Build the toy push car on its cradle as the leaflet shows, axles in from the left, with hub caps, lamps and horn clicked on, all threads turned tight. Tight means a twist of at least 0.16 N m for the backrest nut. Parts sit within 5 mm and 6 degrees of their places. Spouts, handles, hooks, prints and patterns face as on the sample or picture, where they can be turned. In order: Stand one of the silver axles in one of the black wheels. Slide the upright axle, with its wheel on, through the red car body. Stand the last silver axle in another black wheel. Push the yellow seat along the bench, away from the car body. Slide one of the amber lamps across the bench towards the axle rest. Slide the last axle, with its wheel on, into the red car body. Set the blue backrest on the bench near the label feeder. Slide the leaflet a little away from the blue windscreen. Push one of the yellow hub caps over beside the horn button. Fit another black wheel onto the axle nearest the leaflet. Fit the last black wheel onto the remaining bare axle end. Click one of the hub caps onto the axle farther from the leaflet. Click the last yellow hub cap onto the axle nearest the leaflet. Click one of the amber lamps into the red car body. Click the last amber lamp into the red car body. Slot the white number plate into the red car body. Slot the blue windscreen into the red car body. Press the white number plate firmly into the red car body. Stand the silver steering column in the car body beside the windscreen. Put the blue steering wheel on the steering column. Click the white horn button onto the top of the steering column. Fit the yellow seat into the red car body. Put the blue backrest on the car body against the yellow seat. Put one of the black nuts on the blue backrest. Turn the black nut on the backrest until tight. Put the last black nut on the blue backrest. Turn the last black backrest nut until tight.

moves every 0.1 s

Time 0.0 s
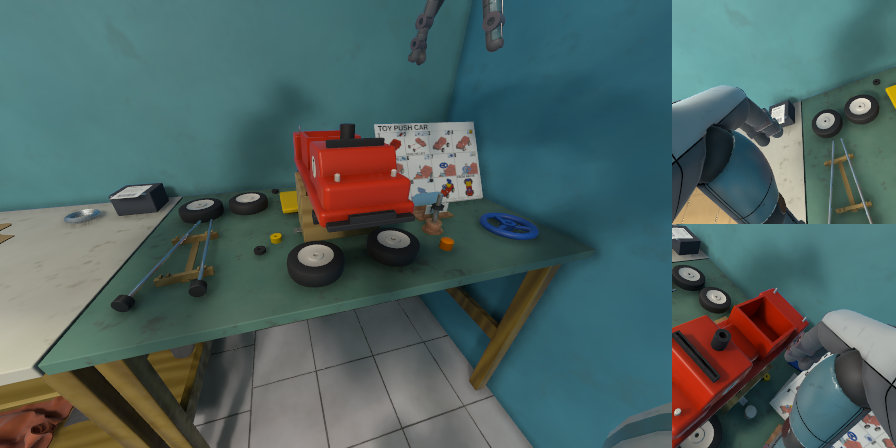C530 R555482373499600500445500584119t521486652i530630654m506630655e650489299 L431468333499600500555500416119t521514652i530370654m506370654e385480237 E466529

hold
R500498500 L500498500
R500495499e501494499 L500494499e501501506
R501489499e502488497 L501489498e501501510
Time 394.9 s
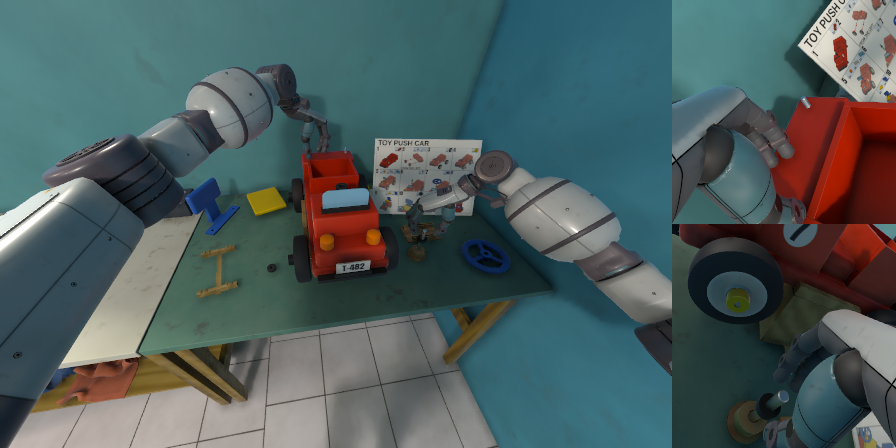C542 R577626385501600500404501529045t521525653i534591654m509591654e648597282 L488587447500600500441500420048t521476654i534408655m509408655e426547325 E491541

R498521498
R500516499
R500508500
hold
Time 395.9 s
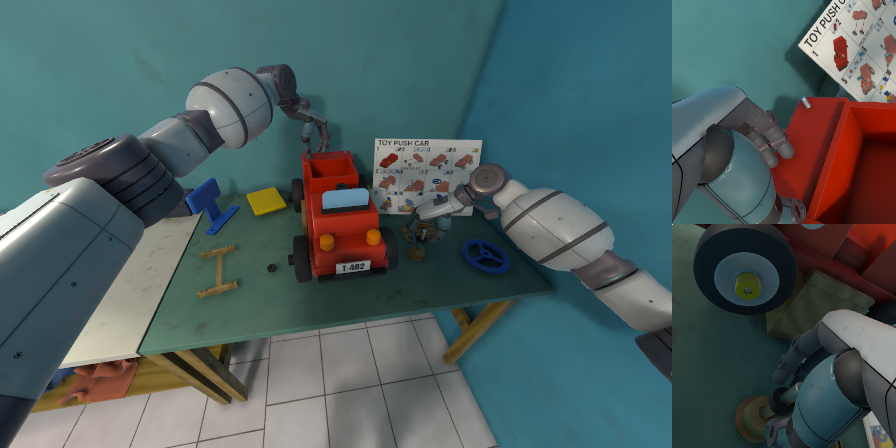C542 R577633384500600500404500529038t521529653i534587654m509587654e649599280 L488587447500600500441500420048t521476654i534408655m509408655e426547325 E491541

Rt500504500i500496500m500495500
Ri500496500m500495500
Rt500504500i500496500m500495500
Rt500504500i500496500m500495500
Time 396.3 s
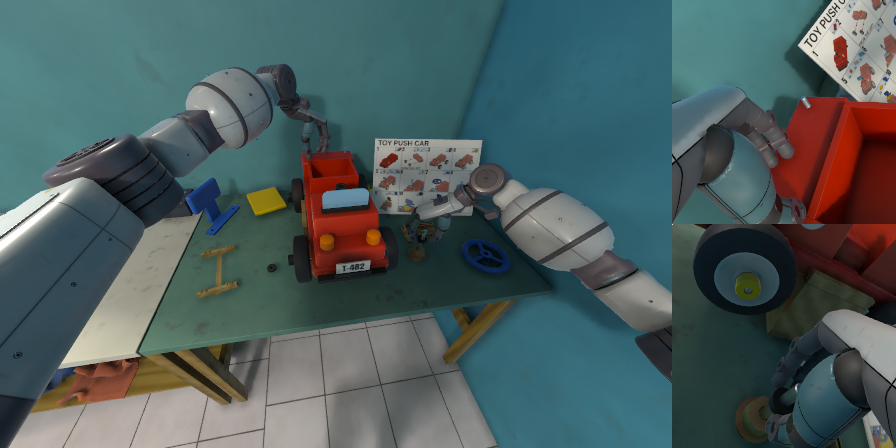C542 R577633384500600500404500529029t521533653i534583654m509581654e649599280 L488587447500600500441500420048t521476654i534408655m509408655e426547325 E491541

Rt500504500i500496500m500495500
Rt500501500i500496500m501500500
Ri499500500m500499500
R500501500t500508498i499498499m500496498
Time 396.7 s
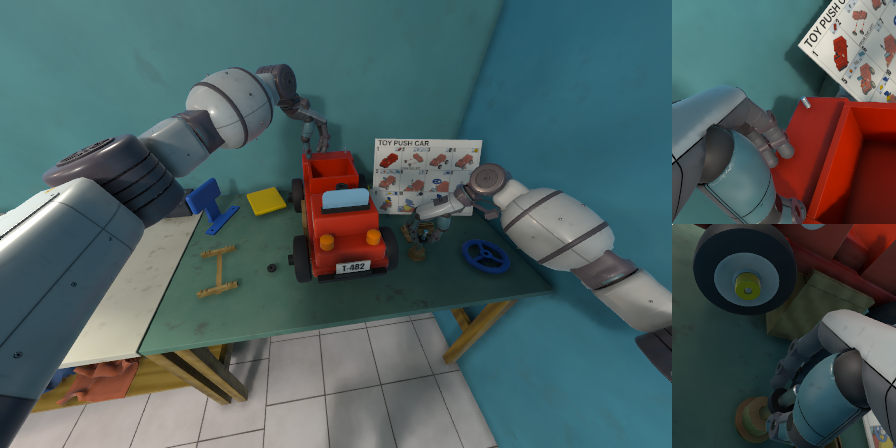C542 R577633384500600500404500529025t521534654i534580655m509579655e649599280 L488587447500600500441500420048t521476654i534408655m509408655e426547325 E491541

Rt501515496i499495498m499493497
hold
Rt501513497i499494499
Rt501512497
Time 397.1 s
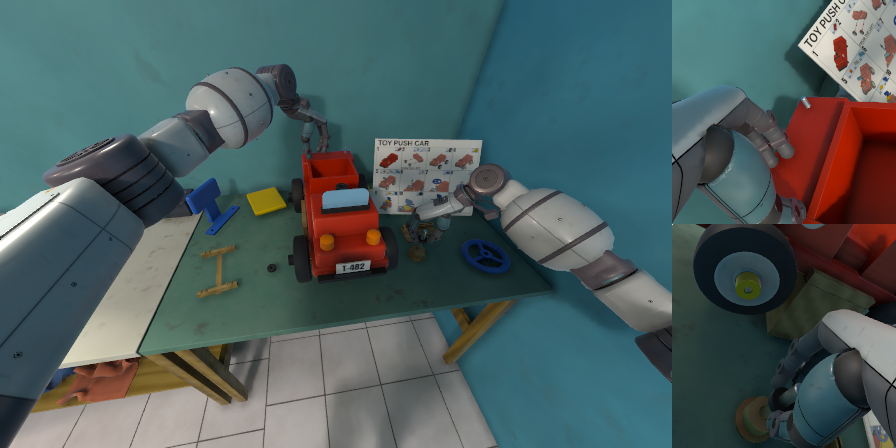C542 R577633384500600500404500529022t522537653i534580654m509578654e649599280 L488587447500600500441500420048t521476654i534408655m509408655e426547325 E491541

hold
hold
R500487500
R498474500
R493461501t501513497i499493498m500493498
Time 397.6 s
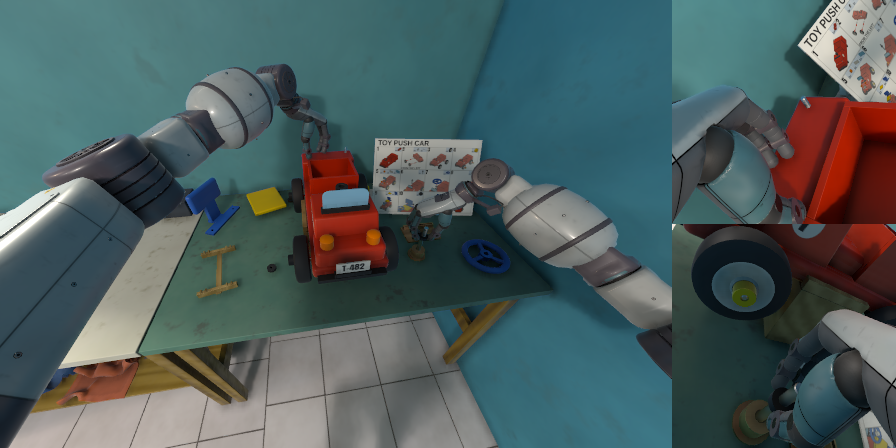C542 R576628384500600500404500529022t522536653i533580655m508578654e649597281 L488587447500600500441499420048t521476654i534408655m509408655e426547325 E491541

R485455500
R476452500499500499500t501515496
R469453500t501517496i499492498m500492497
R466454500499499499500t501517495i499491497
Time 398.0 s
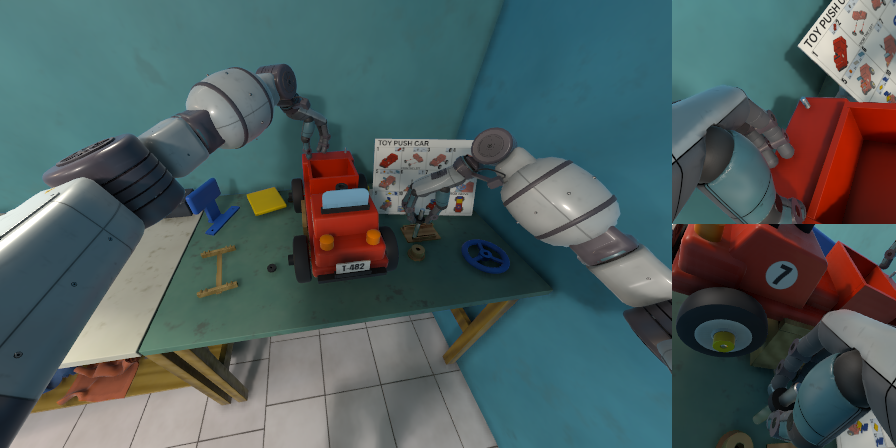C542 R567609384501600500404501529022t521537653i533580655m509578654e645594290 L488587447500600500441499420048t521476654i534408655m509408655e426547325 E491541

R466454500499499500500m500491496
R466453500498499500500
R466453499
R465454499
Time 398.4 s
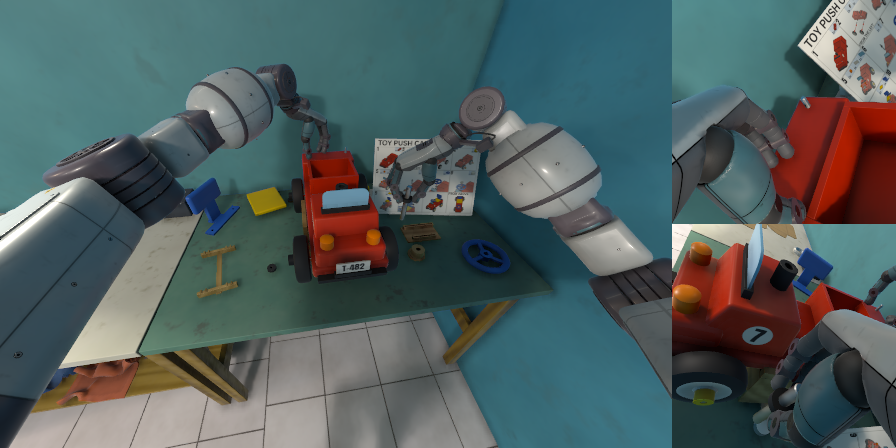C542 R553589384502600498404502528022t521536653i534579654m509578654e636589303 L488587447500600500441499420048t521476654i534408655m509408655e426547325 E491541

R465454499499500499500
R464455499
R463455499
R462458498
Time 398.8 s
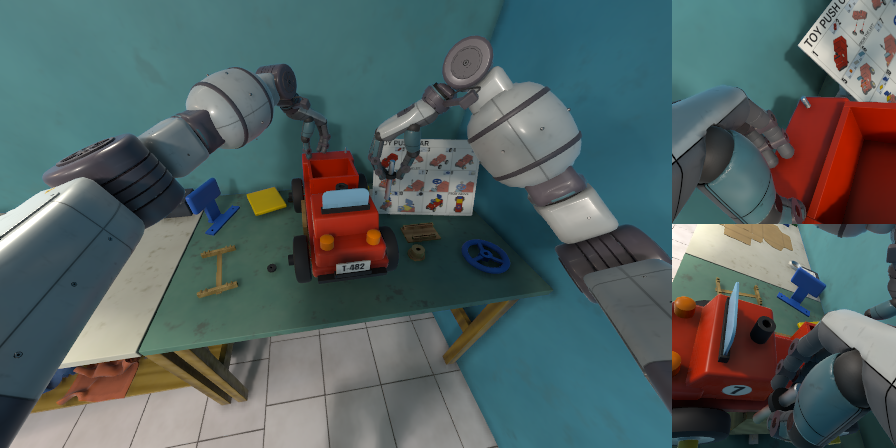C542 R538570383503600497404504528022t521536653i534579654m509578654e625582316 L488587447500600500441499420048t521476654i534408655m509408655e426547325 E491541

R460460496500501499500e471477527
R456465496500503500500e470478525
R452471495500505501500
R453482489502505503500 L500500500
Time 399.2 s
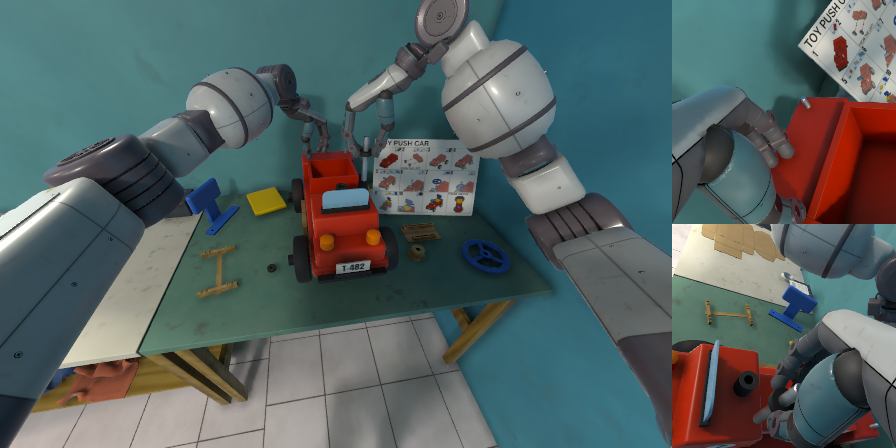C542 R520555381503600497405504532022t521536653i534579654m509578654e612573327 L488587447500600500441499420048t521476654i534408655m509408655e426547325 E491541

R459491485504504504500
R475503488
R491511494501501502500
R500511499
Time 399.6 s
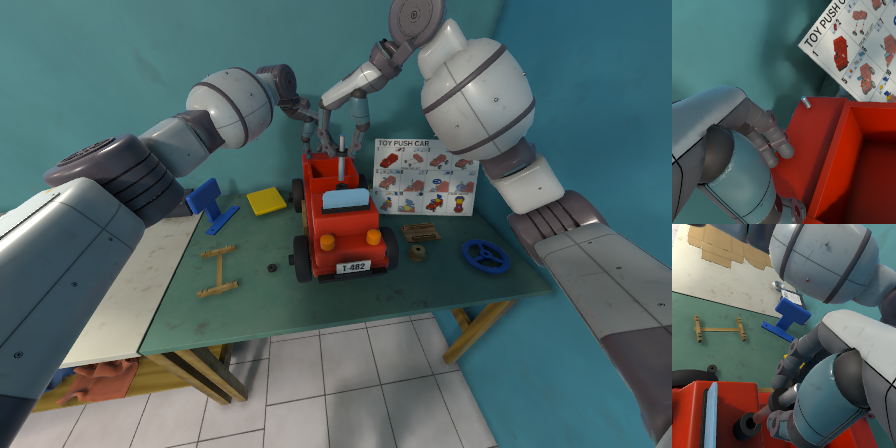C542 R508555377500600500406500535022t521536653i534579654m509578654e608575329 L488587447500600500441500420048t521476654i534408655m509408655e426547325 E491541

hold
hold
Rt501512497i499495499m499494498
hold
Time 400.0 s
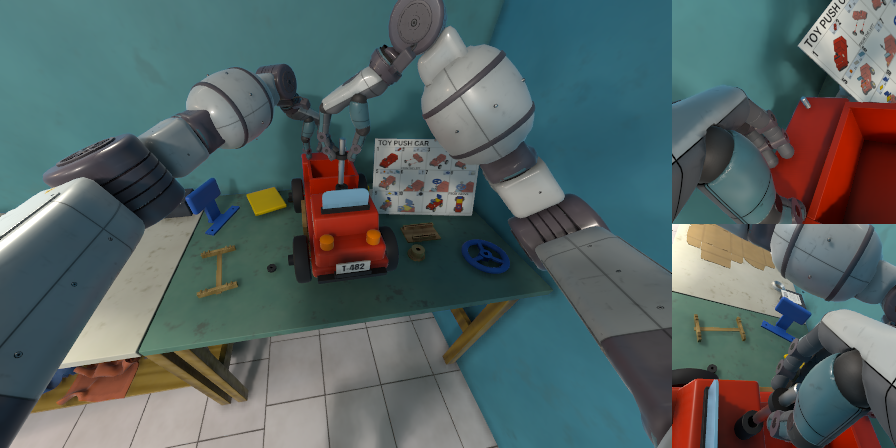C542 R508556377499600500407499536022t521536653i534579654m509578654e608576328 L488587447500600500441499420048t521476654i534408655m509408655e426547325 E491541

R500501499500500499500 L500501500
R500503499499500498500m500494498 L500503500
R499504500499500498500 L499503500
R499505500 L499503500
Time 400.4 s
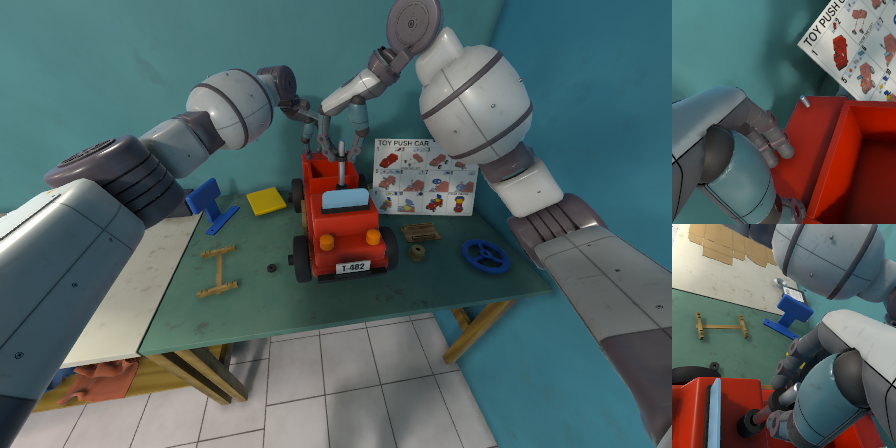C542 R508557377501600499407502536022t521536653i534580655m509578654e607576328 L488588447500600500441499420048t521476654i534408655m509408655e426548325 E491541

R500505500500500499500 L499502500t500500499
R500505499
R500505499 Lt501500499
R500505500
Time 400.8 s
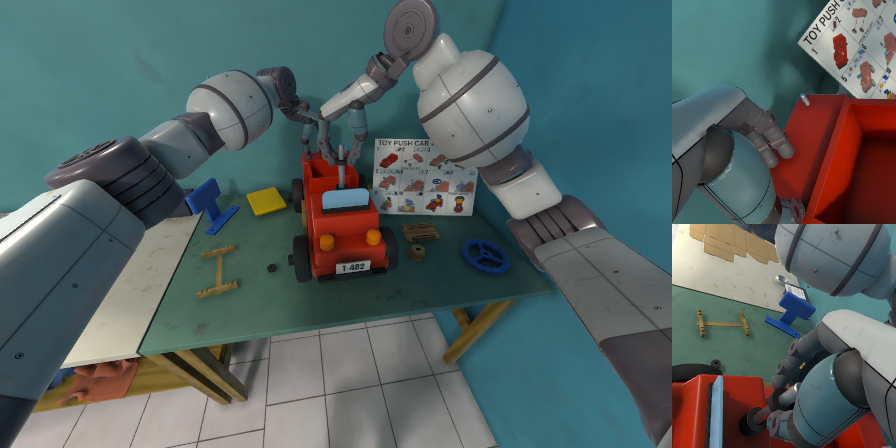C542 R508560377502600499407502536022t521536653i534580655m509578655e608577328 L488588447500600500441500420047t521476653i534408655m509408655e426548325 E491541

R500505500
R500505500 Lt500501501
R500505500
R501505500
